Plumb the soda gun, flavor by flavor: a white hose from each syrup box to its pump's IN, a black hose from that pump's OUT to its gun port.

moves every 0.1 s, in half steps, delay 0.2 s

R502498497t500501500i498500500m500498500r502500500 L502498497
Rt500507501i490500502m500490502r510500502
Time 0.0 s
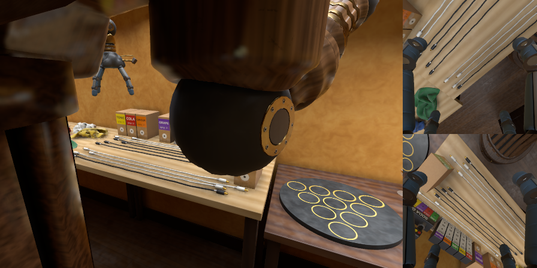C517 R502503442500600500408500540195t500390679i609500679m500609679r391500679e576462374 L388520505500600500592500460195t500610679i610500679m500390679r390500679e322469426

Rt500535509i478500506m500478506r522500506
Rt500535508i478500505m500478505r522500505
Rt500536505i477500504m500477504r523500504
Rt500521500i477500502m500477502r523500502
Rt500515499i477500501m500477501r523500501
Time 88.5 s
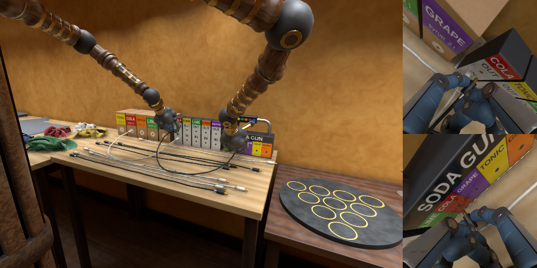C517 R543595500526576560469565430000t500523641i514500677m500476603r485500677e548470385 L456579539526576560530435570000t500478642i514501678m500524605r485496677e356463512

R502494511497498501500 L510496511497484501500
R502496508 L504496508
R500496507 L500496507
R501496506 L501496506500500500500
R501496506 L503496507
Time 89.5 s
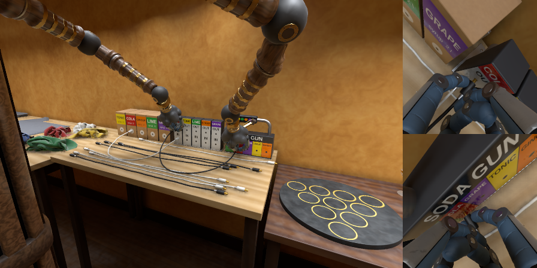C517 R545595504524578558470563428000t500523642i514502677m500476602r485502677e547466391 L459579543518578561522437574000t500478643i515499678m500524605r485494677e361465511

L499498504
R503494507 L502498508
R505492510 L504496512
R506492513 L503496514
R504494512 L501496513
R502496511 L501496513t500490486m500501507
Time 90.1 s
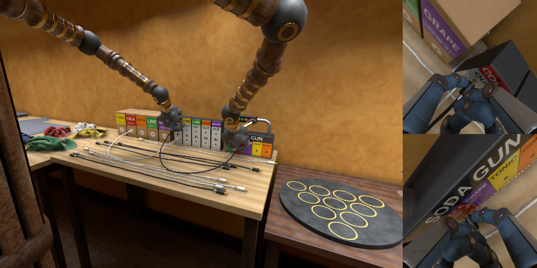C517 R545594504524578558470563428000t500523642i514504677m500476602r485504677e547465392 L459578544518578561522437574000t500478643i515497678m500524605r486492676e361464511

R502496511 L501496513
R502494511 L501496510t500490485
R503494509 Lt500490484
R500498500 L499498502t500490484
R498502496 L497502498t500490485r515507491
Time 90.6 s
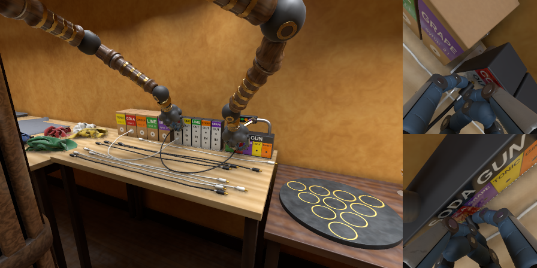C517 R546594506524578558470562428000t500523641i514506676m500476602r485505677e547464393 L460578545518578560522437575000t500478642i515496678m500524605r486491676e361464511

R498502496 L497502498
hold
L497498501
hold
Lt500490484i506500500r493500500
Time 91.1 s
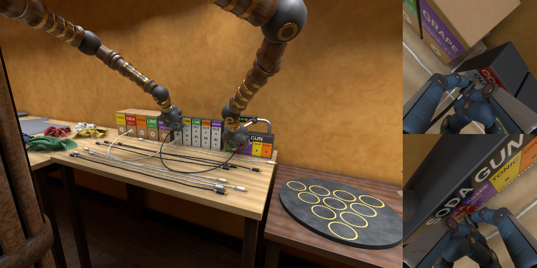C517 R545594505524578558470563428000t500523641i514503677m500476603r485502677e547465392 L459578544518578561522437574000t500478642i515499678m500524605r486494676e361464511

Lt500490485i509500500r491500500
Li509499500r491499500
Lt500490486i507500501r491500500
Li500500501r498503502
Li497501501r502505502
Lr506505501
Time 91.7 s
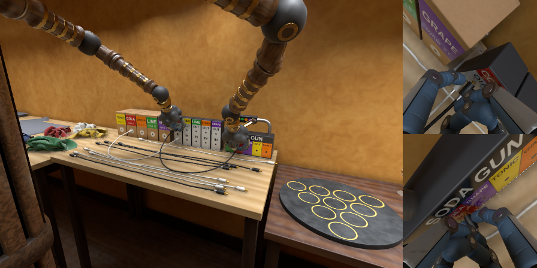C517 R545594505524578558470563428000t500523641i514502677m500476602r485502677e547465392 L459578544518577561522437574000t500478644i524499678m500524604r476493676e361464511

Li497501500r504504501
hold
hold
hold
hold
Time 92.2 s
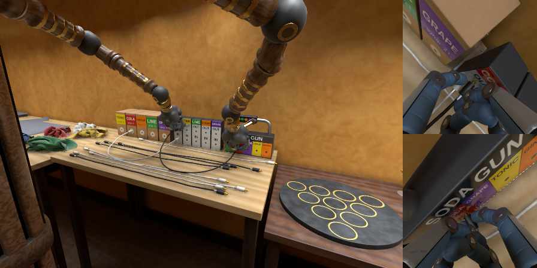C517 R545594505524578558470563428000t500523641i514502677m500476602r485502677e547465392 L459578544518577561522437574000t500478644i520500679m500524605r480500678e361464511

hold
L499498497
hold
L497498498
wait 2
Rt500509487i509500501r491500501
Ri509500500r491500500
Rt500509485i509500500m500499508r491500500
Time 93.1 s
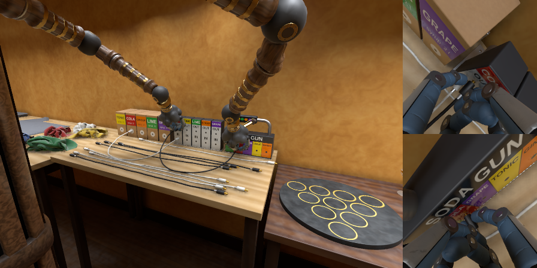C517 R545594505524578558470563428000t500523641i514502677m500476602r485502677e547465392 L459578544518577561522437574000t500478643i520500679m500524605r480500678e361464511

Rt500509485i507499500
Ri501499501r501499501
Rt500509487i498498502r503498501
Ri496499501r504498501
Rt500509487i497499501
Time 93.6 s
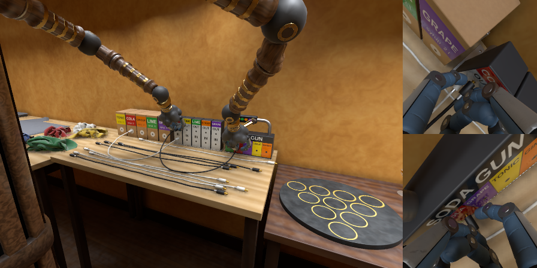C517 R546594505524578558470563428000t500523641i524502677m500476602r476502678e547465392 L459578544518577561522437574000t500478644i520500679m500524604r480500678e361464511

Ri498499501
hold
Rt500509486
Lt500490485
hold
Lt500490485
hold
R497496498 Lt500490485
hold
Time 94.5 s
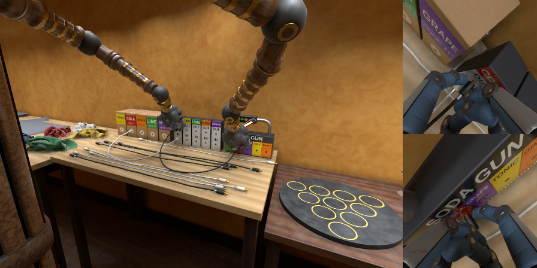C517 R545594505524578558470563428000t500523643i520500679m500476602r480500678e547465392 L459578544518577561522437574000t500478644i520500679m500525604r480500678e361464511

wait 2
R495500490503500499500 L492502490503504499500
R490504482507502497500 L488504482506510499500
R487504477508502496500 L487506477508512498500
R485504478508502496500 L487506477508512496500e490504501
R489504481507502497500 L485506478507512497500
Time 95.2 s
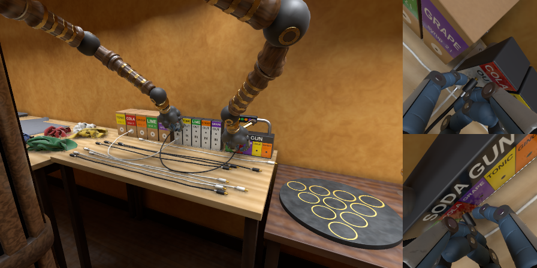C517 R544595502526575560470566431000t500523642i520500679m500476602r480500678e548470386 L458579541522575562526434571000t500478643i520500679m500524605r480500678e359465511

R486504481507502497500 L486506481507510497500
L492504487504506498500
R496500495
R498498499
hold
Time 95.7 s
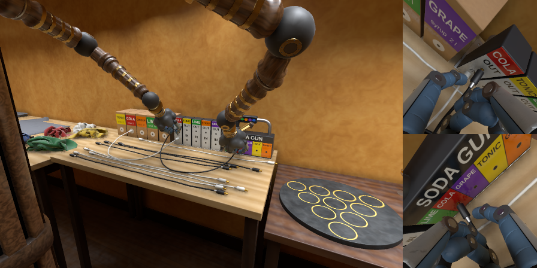C517 R542596499528572563471569434000t500523643i520500679m500475601r480500678e547475379 L456580537528572564529430565000t500478644i520500679m500525604r480500678e356466512

L497498498
hold
Lt500490485
Li497500500r503500500
Lt500490485i482500490r518500490
Li481500489r519500489
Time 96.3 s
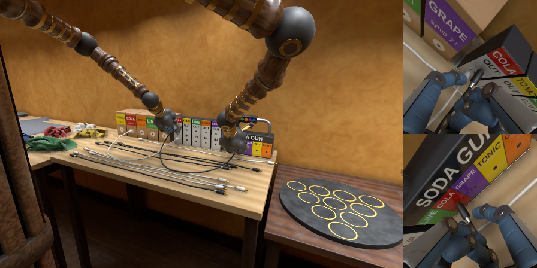C517 R542596499528572563471569434000t500523642i520500679m500476602r480500678e547475379 L456580537528572564529430566000t500478643i520500679m500524604r480500678e356466512

Lt500490485i481500488r519500488
Li482500487r518500487
hold
Lt500490484
hold
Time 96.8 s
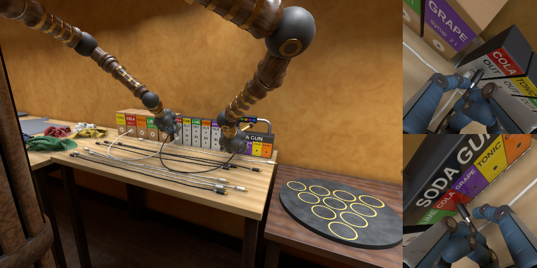C517 R542596499528572563471569434000t500523643i520500679m500475601r480500678e547475379 L456581538528572564529430566000t500478642i511500674m500524605r489500674e356466512

hold
Lt500490486
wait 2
Rr503500501
Ri482500491r518500491
Ri481500489r519500489
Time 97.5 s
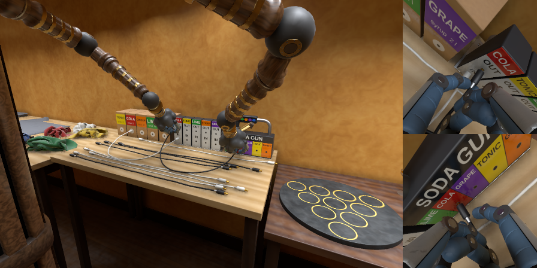C517 R542596499528572563471569434000t500523643i520500679m500475601r480500678e547475379 L456581538528572564529431566000t500478643i511500674m500524605r489500674e356466512

Ri481500488r519500488
Ri482501488r518500488
Ri482501488r518500488
hold
hold
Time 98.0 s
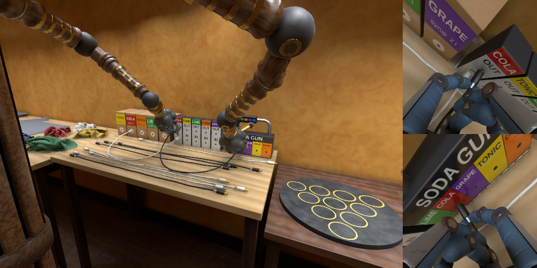C517 R543596499528572563471569434000t500523642i512500675m500476602r489500675e547475379 L456581538528572564529431566000t500477643i511500674m500524604r489500674e356466512

hold
hold
hold
R501494503 L499496504
R503490509 L505494510
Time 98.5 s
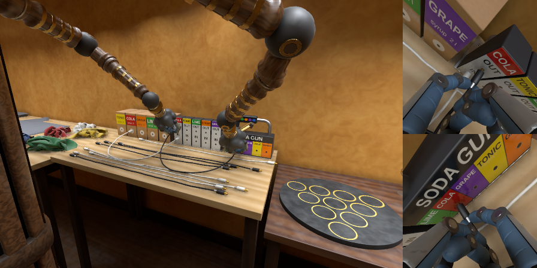C517 R543596499528572563471569434000t500523642i512500675m500476602r489500675e547475379 L456581538528572564529431566000t500477643i511500674m500524604r489500674e356466512

R508488517 L507492519
R512490522 L507490526
R512492525 L507490529
R513492528 L508492532
R514494526t500509485 L509494530
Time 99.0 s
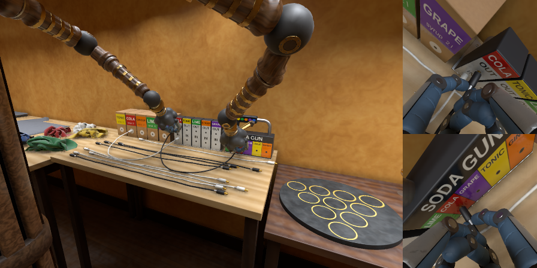C517 R544594501528572563470569434000t500523642i511507674m500476602r489507674e547473382 L458579539528572563530431566000t500477643i511494673m500524604r489494673e357465512

R513494523 L507494529m500502507
R513496523t500509486 L507494529
R513496523 L505494529m500501507
R513494523t500509488 L504494531
R511494524 L502492530t500490484
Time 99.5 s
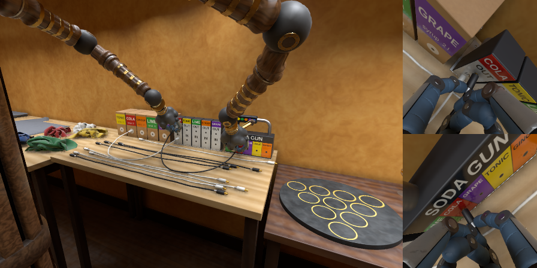C517 R544593502528573562470568433000t500524641i511512673m500476601r489512673e547472385 L458579540528573563530431566000t500478643i511490672m500524604r489490672e357464512

R509494523
L503492528
R510492518504500498500
L504494527
R504496508 L500498514
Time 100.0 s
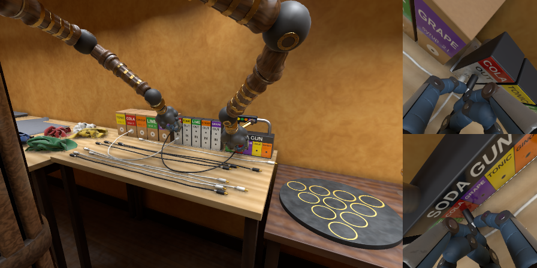C517 R544593503528573562470568433000t500524642i511512673m500476602r489512673e547472385 L458578541528573562530432567000t500477642i511489672m500524604r489489672e357464512

R499502497 L495504504
R494508487 L492508495
R490508482 L492508487
R492504487 L494504491
Rt500509485i482500488m500499508r518499488 L495500497t500490486i482502488r518502488
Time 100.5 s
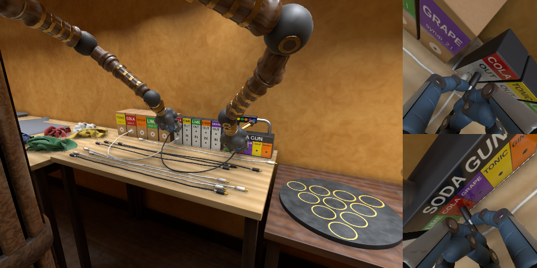C517 R543595501528572563471569434000t500523642i512502674m500476602r489502674e547474382 L457580539528572563529431566000t500477642i511497673m500524604r489497673e356466512

Rt500509485 Lt500490486
Rt500509486
hold
Lt500490484
hold
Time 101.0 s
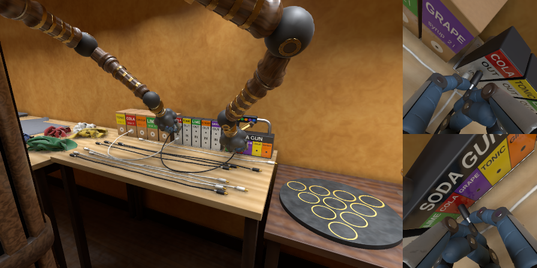C517 R543595501528572563471570434000t500524642i512500675m500476601r489501674e547475381 L457580539528572564529431566000t500477643i511498673m500523604r489498673e356466512

L499496504
L502492511
L505490515
L506490520
L505490525
L506490528
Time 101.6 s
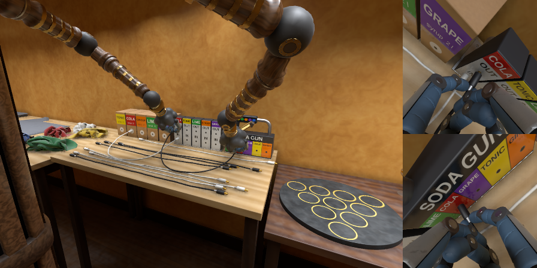C517 R543595500528572564471570434000t500524642i512500675m500476601r489500674e547475380 L457580540528572563530431566000t500477642i511494673m500524604r489494673e356465512

L507492526
hold
Lt500491486
hold
hold
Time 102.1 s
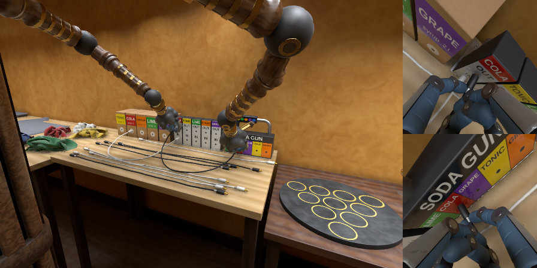C517 R543595500528572564471570435000t500524642i512500675m500476601r489500674e547475381 L458579541528573563530431566000t500477642i511490672m500524603r489490672e357464512

L502494525t500490486
L501494527t500490485
hold
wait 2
L506494528
L506494530
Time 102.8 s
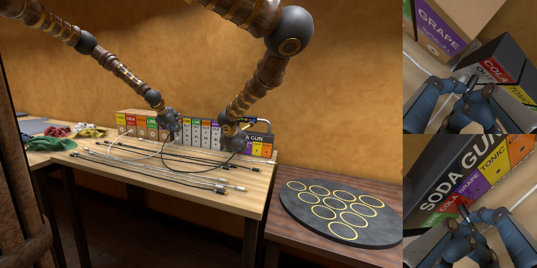C517 R543595500528572564471570434000t500524641i512500675m500476601r489500674e547475381 L458579541528573563530432566000t500477642i511489672m500524603r489489672e356464512

hold
R496498495
L502494523
hold
L501494520
L498498511e508500498
L495502497
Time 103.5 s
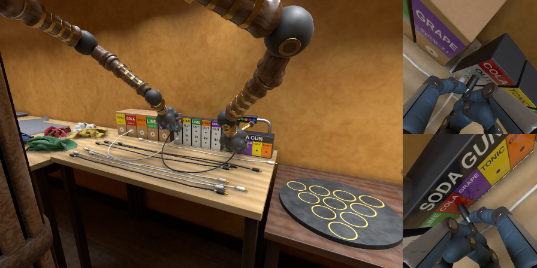C517 R543595500528572564471570434000t500524641i512500675m500476601r489500674e547475381 L458579542528573563530432566000t500477642i511488672m500524603r489488672e357464512

L492504487
L492504480
L492502483
Li482500488r518500488
Lt500491486
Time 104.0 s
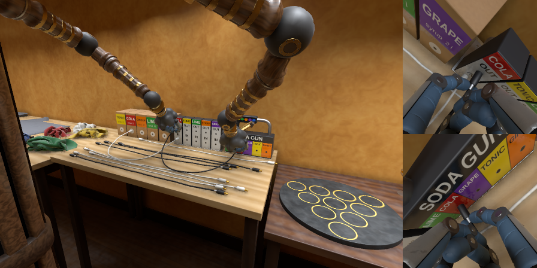C517 R543595501528572563471569434000t500524641i512500675m500476601r489501674e547475380 L457580539528572564529430566000t500477642i511499673m500524604r489499673e357466512

hold
Li504500499r497500499
Li509500500r491500500
Lt500490485i509500500
Li510500501r490500500
Li504500504r496500504
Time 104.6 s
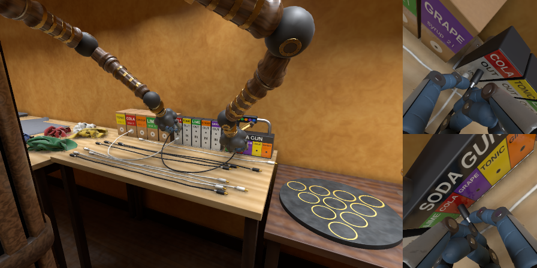C517 R543595500528572564471570434000t500524641i512500675m500476601r489500674e547475380 L457580538528572564529430566000t500477642i517500673m500524604r483499673e356466512

Lt500491486i496500502r504500502
Lt500491486i492500500r509500500
Li494500501r506501501
Li498500502r502501502
Lt500490486i501500503r499500503
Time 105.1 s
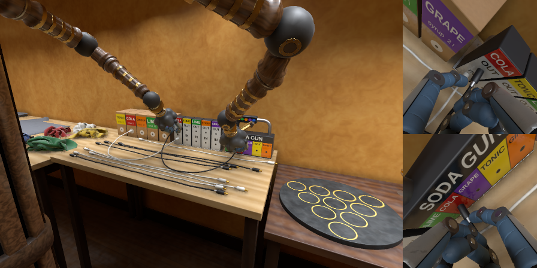C517 R543595500528572564471570434000t500524642i512500675m500476601r489500674e547475380 L457580538528572564529431566000t500477643i516500675m500524603r485500675e356466512

Li501500502r498500503
Lt500490485
hold
Rt500508486i504500499m500499508r496500499
Ri509500500r491500500 Lt500491486
Rt500508487i509500500r491500500 Lm500501507
Ri509500500r491500500
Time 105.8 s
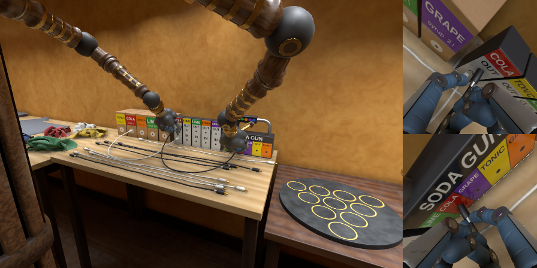C517 R543595500528572563471569434000t500524641i514500674m500476600r486500673e547475380 L457580538528572564529431566000t500477642i517500679m500524603r482500679e356466512

Ri503500503r497500503
Rt500509486i497500502r503500502
Ri492500501r507500501 Lm500501508
Ri495500501r505500501 Lt500491485
Rt500508487i499500503r501500503
